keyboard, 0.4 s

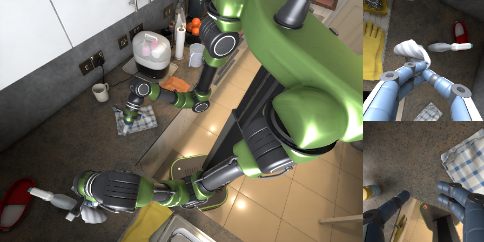R -200 798 453, -28 96 -7, 14 11 98, 44, tips 0 -31 146, 12 30 147, -12 30 147. L -242 629 105, -38 92 -8, -85 -32 42, 0, tips 0 5 145, 12 -4 147, -12 -4 146. Base. Camera 1903, 7 84 54, 100 -9 0

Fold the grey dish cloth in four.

R> a4 r3 w6 k1 q7 j10 L> d5 r19 w50 e2 j1
